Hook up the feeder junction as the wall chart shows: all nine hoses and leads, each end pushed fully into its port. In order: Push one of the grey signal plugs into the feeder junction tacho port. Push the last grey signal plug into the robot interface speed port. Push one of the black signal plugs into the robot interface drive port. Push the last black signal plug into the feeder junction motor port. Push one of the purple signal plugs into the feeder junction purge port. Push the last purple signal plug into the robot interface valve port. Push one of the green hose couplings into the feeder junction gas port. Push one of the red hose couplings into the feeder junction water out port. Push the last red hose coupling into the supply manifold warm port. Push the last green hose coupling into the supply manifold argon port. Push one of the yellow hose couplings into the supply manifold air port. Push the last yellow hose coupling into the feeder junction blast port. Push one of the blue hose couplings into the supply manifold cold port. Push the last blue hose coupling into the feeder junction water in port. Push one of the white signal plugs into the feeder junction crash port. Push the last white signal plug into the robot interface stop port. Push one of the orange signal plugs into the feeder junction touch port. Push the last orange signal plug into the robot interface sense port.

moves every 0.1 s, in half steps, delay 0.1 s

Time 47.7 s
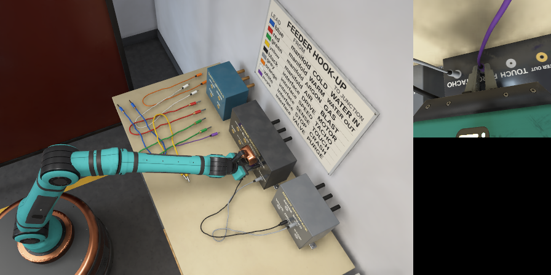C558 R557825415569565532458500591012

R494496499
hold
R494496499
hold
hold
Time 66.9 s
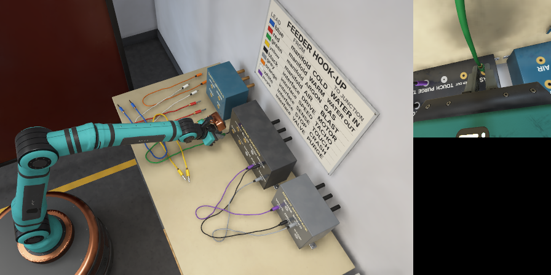C558 R527826456569565532458500591013

hold
hold
hold
hold
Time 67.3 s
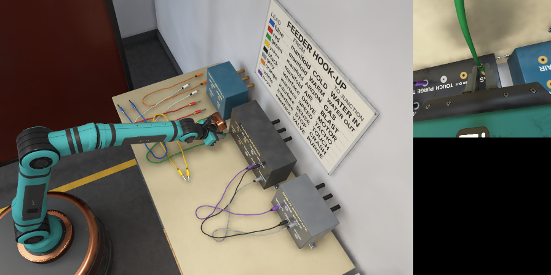C558 R528826456569565532458500591013

hold
R497496501
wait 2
R499496502
R503494503501500498500
R506494505
R508496506
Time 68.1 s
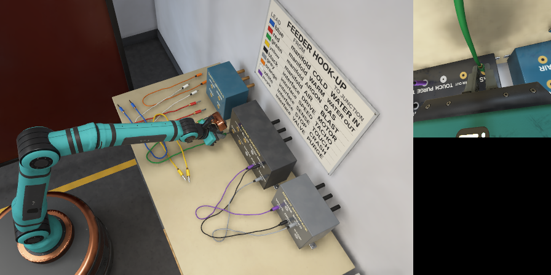C558 R528825456569565532458500591013

R510496507
R510496507
R510496507
R510496507
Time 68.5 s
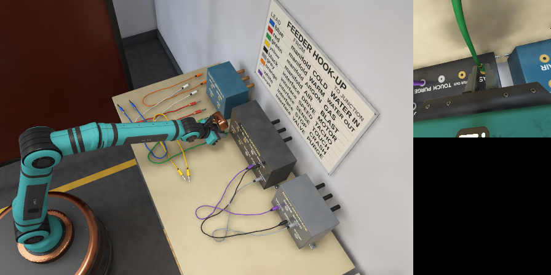C558 R530825457569564532458500591013

R510496507
R510496507
R510496507
R512496508
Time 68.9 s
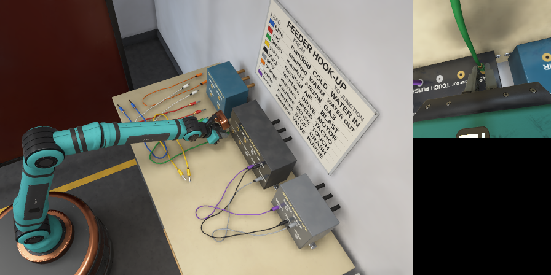C558 R532825458569564532458500591013

R512496508
R514496509
R512496508
R512496508
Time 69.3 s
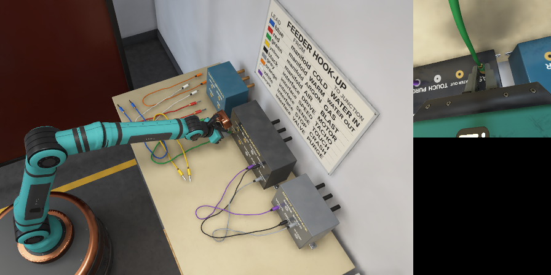C558 R534825459569564532458500591013

R516498509
R519498511
R521498512
R523496513
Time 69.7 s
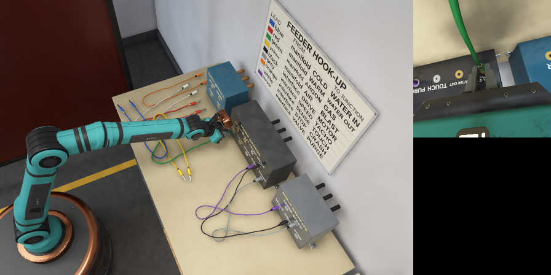C558 R534825459569566532458500591013

R516496509
hold
R506496505
R501496503
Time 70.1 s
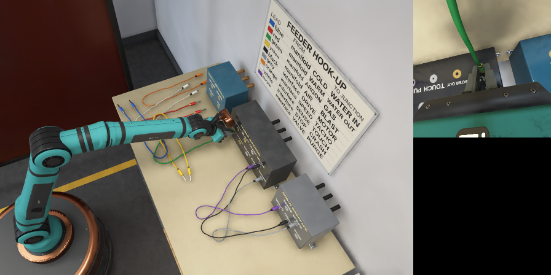C558 R536825460569565532458500591013

R497496501
R494496499
R492496498
hold
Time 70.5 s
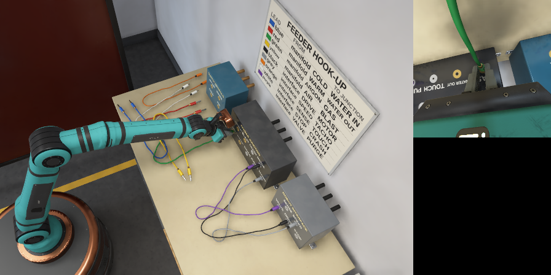C558 R536825460569565532458500591013

hold
hold
hold
hold
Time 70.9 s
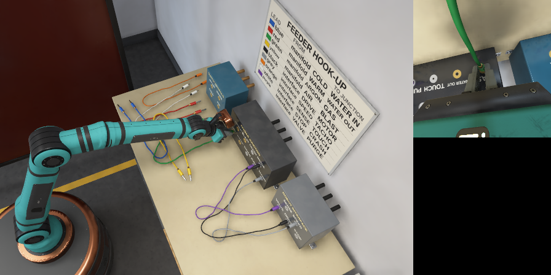C558 R536825460570564532458500591013

R497496501500500500500
hold
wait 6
R497496501500500500513
hold
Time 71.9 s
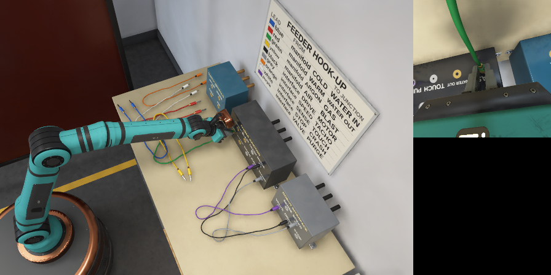C558 R536825460570564532458500591013

hold
R498498499
R495494497
R479476493
R458456492
